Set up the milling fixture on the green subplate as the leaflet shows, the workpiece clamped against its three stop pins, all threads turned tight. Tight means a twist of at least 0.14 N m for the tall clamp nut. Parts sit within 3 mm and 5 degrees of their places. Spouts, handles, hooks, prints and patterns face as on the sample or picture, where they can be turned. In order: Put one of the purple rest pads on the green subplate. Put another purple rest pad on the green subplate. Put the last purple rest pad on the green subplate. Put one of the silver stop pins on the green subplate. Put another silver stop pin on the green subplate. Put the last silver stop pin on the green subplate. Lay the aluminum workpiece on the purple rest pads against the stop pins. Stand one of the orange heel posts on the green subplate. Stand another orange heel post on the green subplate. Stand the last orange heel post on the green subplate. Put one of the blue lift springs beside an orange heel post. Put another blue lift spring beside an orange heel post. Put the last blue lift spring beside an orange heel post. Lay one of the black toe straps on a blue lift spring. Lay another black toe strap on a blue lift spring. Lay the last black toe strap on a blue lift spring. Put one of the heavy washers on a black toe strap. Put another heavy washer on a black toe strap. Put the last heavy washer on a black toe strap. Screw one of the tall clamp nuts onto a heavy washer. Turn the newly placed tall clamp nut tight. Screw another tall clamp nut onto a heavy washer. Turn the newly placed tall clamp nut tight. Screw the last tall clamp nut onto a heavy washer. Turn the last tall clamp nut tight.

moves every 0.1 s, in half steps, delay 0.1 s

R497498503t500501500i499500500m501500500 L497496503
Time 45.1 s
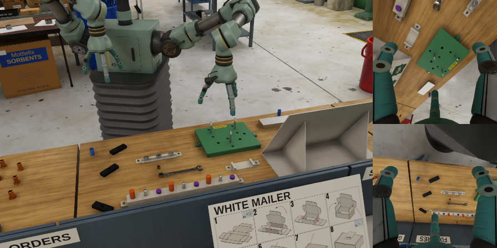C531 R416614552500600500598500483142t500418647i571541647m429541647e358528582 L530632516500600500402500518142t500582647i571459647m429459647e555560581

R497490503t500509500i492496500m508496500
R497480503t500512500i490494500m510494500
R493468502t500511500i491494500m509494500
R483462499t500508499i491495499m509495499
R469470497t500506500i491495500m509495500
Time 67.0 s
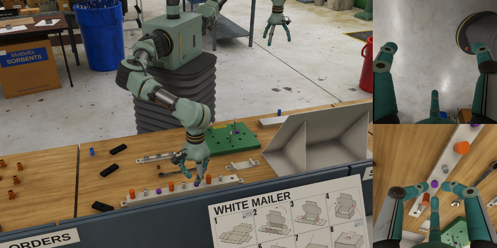C531 R505675463500600500475500597029t500478647i519511646m481511646e451599506 L620632701500600500448500415142t500582647i571459647m429459647e569560748

hold
hold
hold
hold
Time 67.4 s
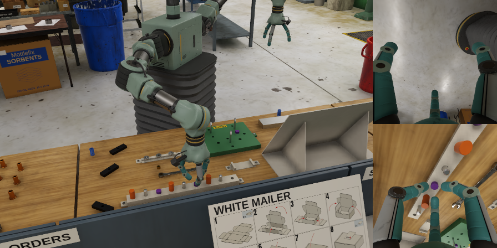C531 R505676463500600500475500597029t500478647i519511646m481511646e451599506 L620632701500600500448500415142t500582647i571459647m429459647e569560748

R500496503
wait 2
R500508503
R500516503
R499522502
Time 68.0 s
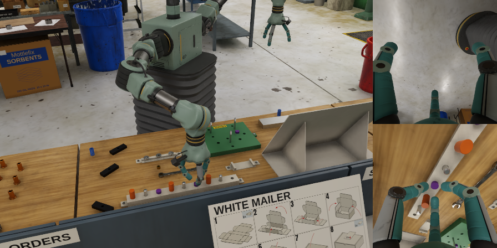C531 R505676463500600500475500597029t500478647i519511646m481511646e451599506 L620632701500600500448500415142t500582647i571459647m429459647e569560748

R499518502
R499516502
R497514503
hold
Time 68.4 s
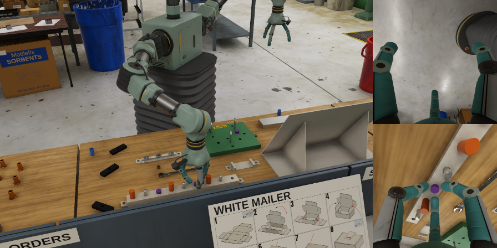C531 R505680463500600500475500597029t500478647i519511646m481511646e452601506 L620632701500600500448500415142t500582647i571459647m429459647e569560748

R499502502
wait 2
Rt500504500i497498500m503498500
Rt500505500i496498500m504498500
Rt500505500
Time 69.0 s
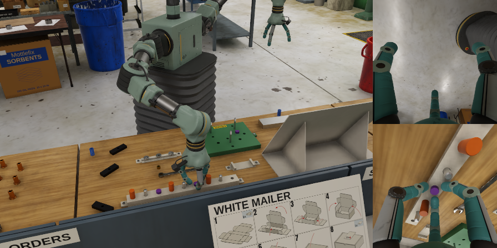C531 R505681463500600500475500597028t500478647i519511646m481511646e452601506 L620632701500600500448500415142t500582647i571459647m429459647e569560748

Rt500505500i496498500m504498500
Rt500505500i496498500m504498500
Rt500500499m504498500
Rt500499499i496498500m504498500
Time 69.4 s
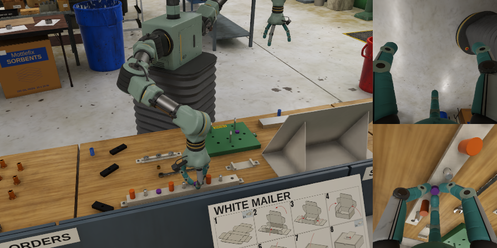C531 R505681463500600500475500597018t500483647i515508646m486509646e452601506 L620632701500600500448500415142t500582647i571459647m429459647e569560748

Rt500503499i499499500m501499500
Rt500507498i495497497m505497497
Rt500510497i491495495m509495495
Rt500510496i489494494m511494494
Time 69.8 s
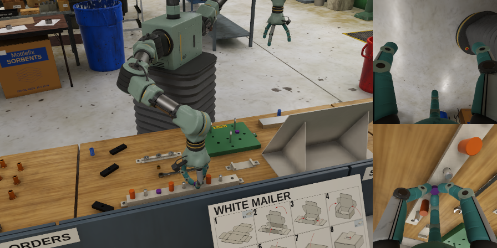C531 R505681463500600500475500597015t500484647i513507647m487507647e452601506 L620632701500600500448500415142t500582647i571459647m429459647e569560748

hold
hold
R499484502
R499470502
R499454504
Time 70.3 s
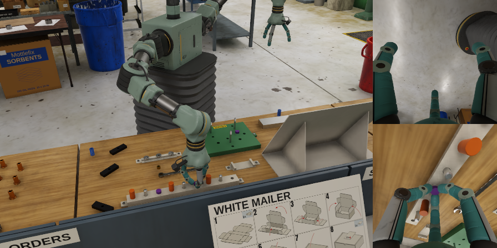C531 R505681463500600500475500597013t500486646i513508646m488508646e452601506 L620632701500600500448500415142t500582647i571459647m429459647e569560748

R499448507
R501450517
R504460527
R509472542
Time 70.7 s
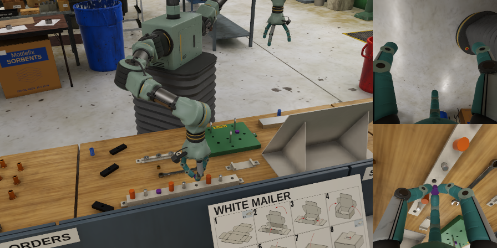C531 R505673465500600500475500597013t500486646i513508646m488508646e450598506 L620632701500600500448500415142t500582647i571459647m429459647e569560748

R513480556
R518484578
R524484599
R528482616e490488502
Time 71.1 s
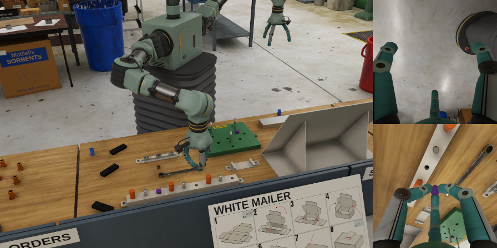C531 R508669474500600500475500597013t500486646i513508646m488508646e446597507 L620632701500600500448500415142t500582647i571459647m429459647e569560748

R531480624
R531480627
R530482628
R530482628
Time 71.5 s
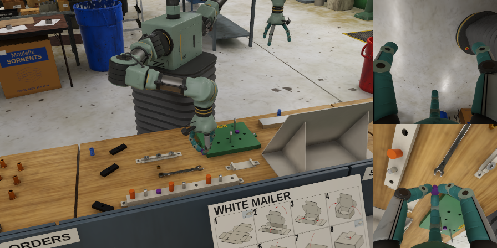C531 R513667495500600499475501597013t500486646i513508646m488508646e444595507 L620632701500600500448500415142t500582647i571459647m429459647e569560748

R532482629t500509496i490495495m510495495
R530480628
R530482628e557480498
R529482620
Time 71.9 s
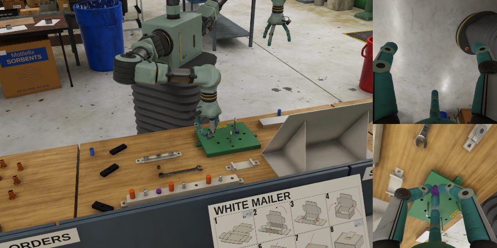C531 R518664516500600499475501597013t500486646i512508646m488508646e448593507 L620632701500600500448500415142t500582647i571459647m429459647e569560748

R527484610
R522490592
R516500574
R510520550
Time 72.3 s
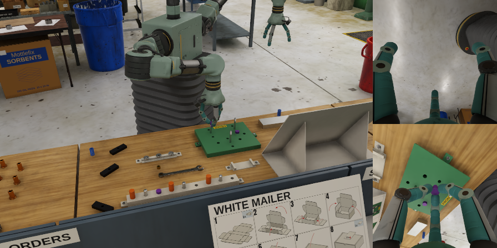C531 R523662534500600499475501597013t500486646i512508646m488508646e458590507 L620632701500600500448500415142t500582647i571459647m429459647e569560748

R505540531
R501558514
R499566504
R497562500
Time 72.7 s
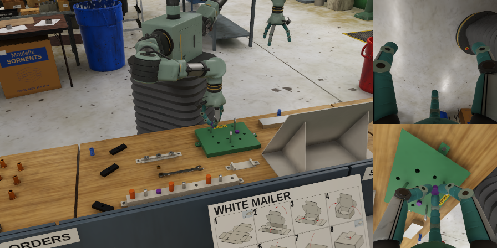C531 R524668540500600500475500597013t500486646i512508646m488508646e464593507 L620632701500600500448500415142t500582647i571459647m429459647e569560748

R497550497
R497528500500500500500
R498512499m511495495
hold
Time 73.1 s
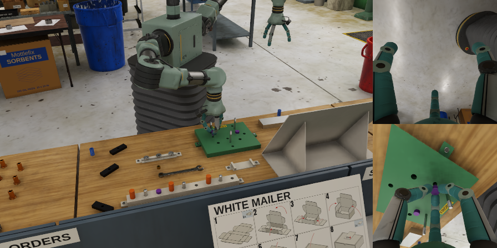C531 R524677540500600500475500597013t500486646i512508646m488508646e465598506 L620632701500600500448500415142t500582647i571459647m429459647e568560748

R497498500
hold
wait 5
R497502497
R495508496
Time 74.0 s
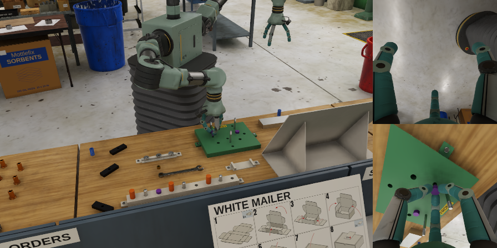C531 R524677540500600500475500597013t500486646i512508646m488509646e466598506 L620632701500600500448500415142t500582647i571459647m429459647e569560748

R495512496
R497514497
R498516499e512504502
R497516500
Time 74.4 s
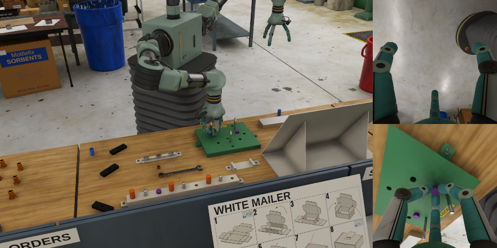C531 R524680539500600500475500597013t500486646i512508646m488509646e465599506 L620632701500600500448500415142t500582647i571459647m429459647e569560748

R497512500
Ri489495495m511495494
hold
Rm510496495
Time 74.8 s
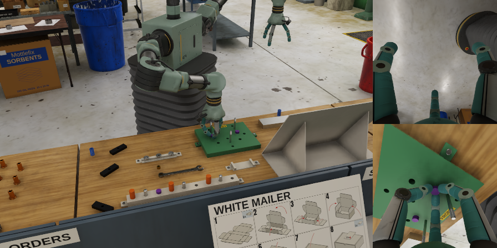C531 R524682539500600500475500597013t500486646i512509646m488509646e466600506 L620632701500600500448500415142t500582647i571459647m429459647e568560748

Ri490496495
hold
Rt500504498i495498498m505498498
Rt500499500i500499500m500499500
R497498500t500498500i501500500m499501500
Rt500497500i502501500m498501500
Rt500497500i503502500m497502500
Rt500494500i506503500m494503500
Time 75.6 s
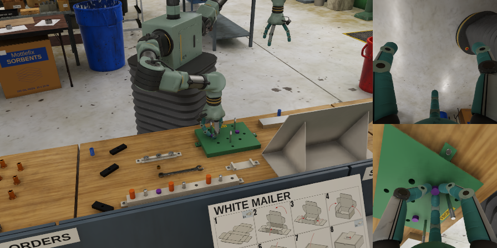C531 R524681539500600500475500597017t500484646i514509647m487509647e466600506 L620632701500600500448500415142t500582647i571459647m429459647e568560748

Rm493503500
Rt500495500m493502500
Ri502500500m497501500
Rt500499500m500499500
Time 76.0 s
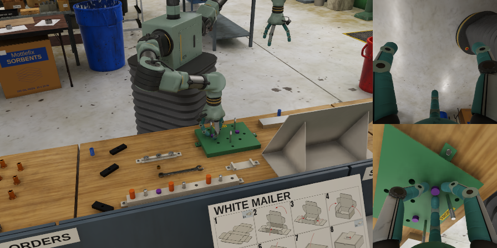C531 R524682539500600500475500597028t500478646i519512646m480512646e466600506 L620632701500600500448500415142t500582647i571459647m429459647e569560748

Ri501500500m501499500
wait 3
R499490502
R499478502
R499456502
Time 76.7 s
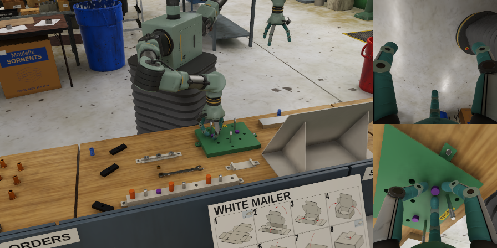C531 R524681539500600500475500597030t500477646i520512646m480511646e466600506 L620632701500600500448500415142t500582647i571459647m429459647e568560748

R497432500
R497420497
R494424495
R487440484
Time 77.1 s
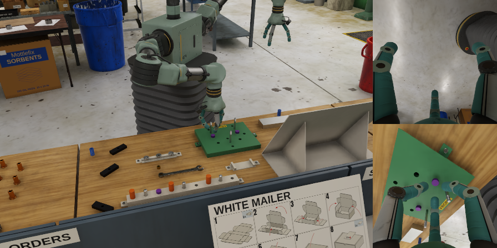C531 R524671539500600500475500597030t500477646i520512646m480511646e464595506 L620632701500600500448500415142t500582647i571459647m429459647e568560748

R479460469
R468480452
R456494434
R447502418e426508503
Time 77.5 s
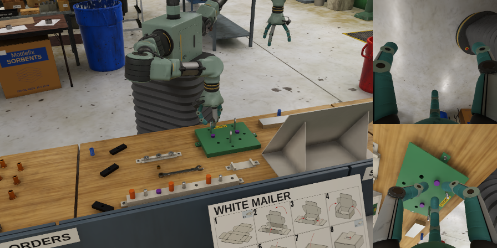C531 R521664533500600500475500597030t500477646i520512646m480511646e458592506 L620632701500600500448500415142t500582647i571459647m429459647e569560748

R438504403e411512506
R430506394e413516510
R427508388e416522512
R427508388
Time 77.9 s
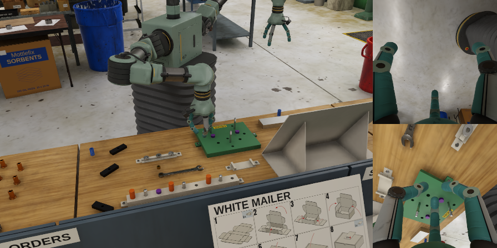C531 R511665517500600500475500597030t500477646i520512646m480511646e444594507 L620632701500600500448500415142t500582647i571459647m429459647e569560748

R428508387
R429508389
R430508388
R429508389
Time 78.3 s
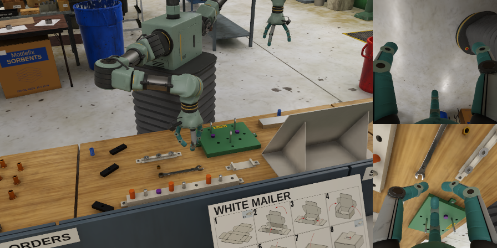C531 R499667498500600500475500597030t500477646i520512646m480511646e431598510 L620632701500600500448500415142t500582647i571459647m429459647e569560748

R427506388
R427506388
R429506389
R432506392
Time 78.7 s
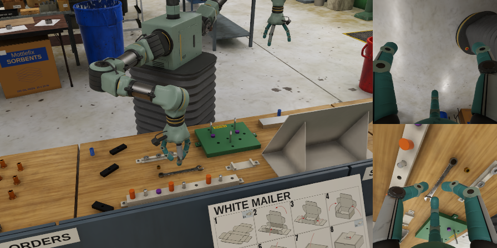C531 R487669479500600500475500597030t500477646i520512646m480511646e425601512 L620632701500600500448500415142t500582647i571459647m429459647e569560748

R435506397
R443506410
R453504429
R467506449
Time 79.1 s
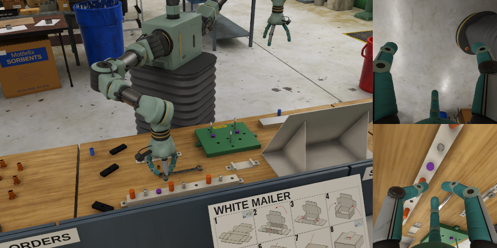C531 R477670461500600500475500597030t500477646i520512646m480511646e427602511 L620632701500600500448500415142t500582647i571459647m429459647e569560748

R477512465
R484520479
R491526489
R495522496
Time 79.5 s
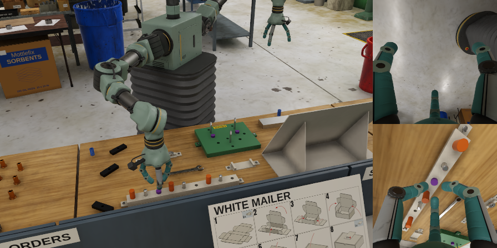C531 R473673455500600500475500597030t500477646i520512646m480511646e430602510 L620632701500600500448500415142t500582647i571459647m429459647e569560748

hold
hold
R499498504
hold
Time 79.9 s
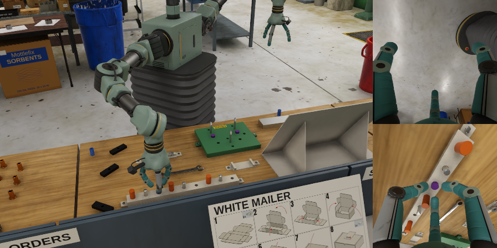C531 R473676455500600500475500597030t500477646i520512646m480511646e431602510 L620632701500600500448500415142t500582647i571459647m429459647e569560748

hold
R499506502
R499516502
R499520502
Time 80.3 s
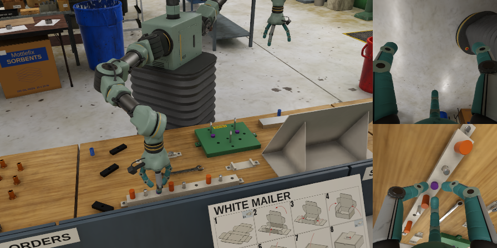C531 R473676455500600500475500597030t500477646i520512646m480511646e430603510 L620632701500600500448500415142t500582647i571459647m429459647e569560748

R499518502
R500514500
R499512502
R500508503
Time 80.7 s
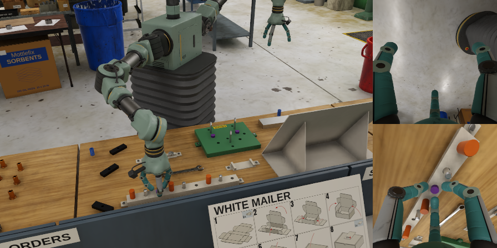C531 R473680455500600500475500597030t500477646i520512646m480511646e431603509 L620632701500600500448500415142t500582647i571459647m429459647e569560748

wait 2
Ri499500500
R499498502
Ri499499500
Rt500505500i496497500m504498500
hold
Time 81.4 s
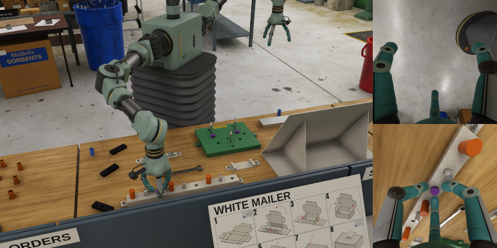C531 R473681455500600500475500597029t500477646i519512646m480511646e432604509 L620632701500600500448500415142t500582647i571459647m429459647e569560748

Ri496498500
Rt500505500i496498500m504498500
Ri496498500m504498500
Rt500505500i496498500
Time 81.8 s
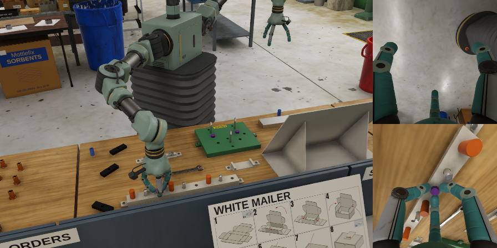C531 R473681455500600500475500597020t500483646i515509646m484509646e432604509 L620632701500600500448500415142t500582647i571459647m429459647e569560748

Rt500499500i496498500m504498500
Rt500503499i497498499m503498499
Rt500506497i494496496m507496496
Rt500508496i492496495m508496495
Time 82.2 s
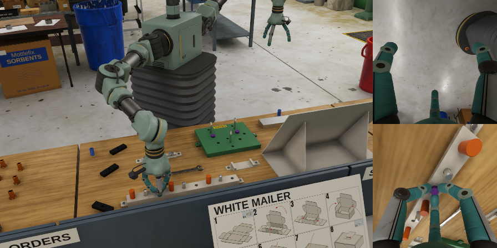C531 R473681455500600500475500597015t500484647i513507647m486508647e432604509 L620632701500600500448500415142t500582647i571459647m429459647e569560748

Rt500509496i490495495m510495495
Rt500509496i489494495m510494495
hold
Ri489494494m511493494
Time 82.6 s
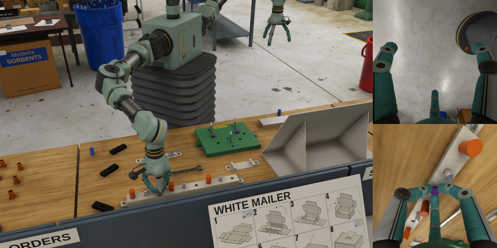C531 R473681455500600500475500597013t500486646i512507646m487508646e432604509 L620632701500600500448500415142t500582647i571459647m429459647e569560748

hold
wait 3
R499498504
hold
hold
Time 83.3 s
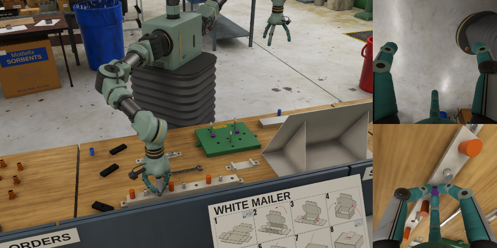C531 R473681455500600500475500597013t500486646i512507646m487508646e432604509 L620632701500600500448500415142t500582647i571459647m429459647e569560748

hold
R500484503
R500468503
R500452503
R502446507
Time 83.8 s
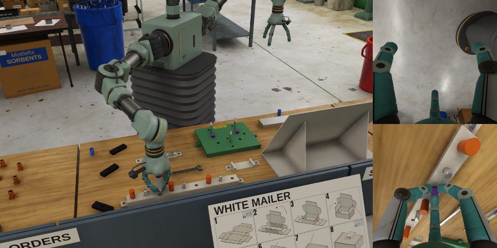C531 R473680455500600500475500597013t500486646i512507646m487508646e431603510 L620632701500600500448500415142t500582647i571459647m429459647e569560748

R508452515500504500500
R516460524500506500500
R527474536500512500500
R538482548500516500500
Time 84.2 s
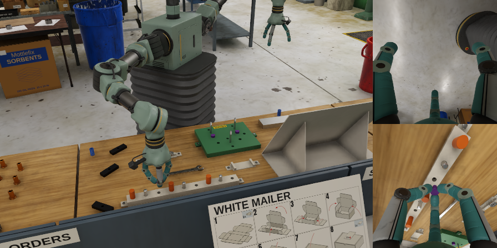C531 R474672457500600500477500597013t500486646i512507646m487508646e429602510 L620632701500600500448500415142t500582647i571459647m429459647e569560748

R554486567500522500500
R566486583500528500500
R576484596500532500500e513488498
R581484603501536498500
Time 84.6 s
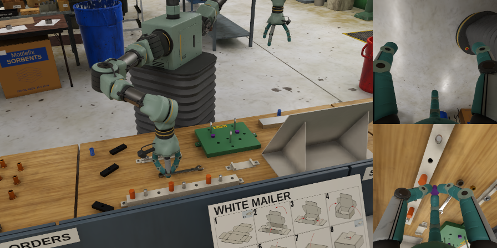C531 R482670466500600499488501599013t500486646i512507646m487508646e428602511 L620632701500600500448500415142t500582647i571459647m429459647e569560748

R584484605501536498500
R584486605501536498500
R584486605502536501500
R584484605500536500500
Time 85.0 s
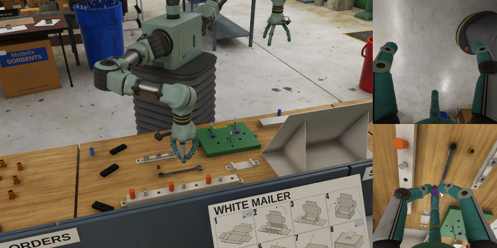C531 R496667484500600500508500600013t500486646i512507646m487508646e431600510 L620632701500600500448500415142t500582647i571459647m429459647e569560748

R584484605500538500500
R584484605501538498500e574480487
R584484605501538498500
R582484604501536498500
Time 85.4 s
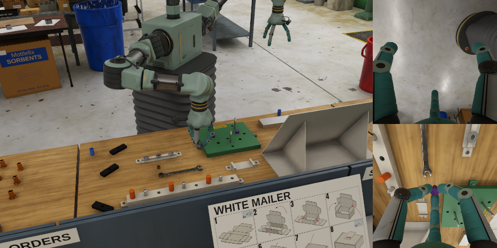C531 R511665501500600499529501596013t500486646i512507646m487508646e441597507 L620632701500600500448500415142t500582647i571459647m429459647e569560748

R584484605500536500500
R582486604500536500500
R579486599500534500500
R573488591501532498500
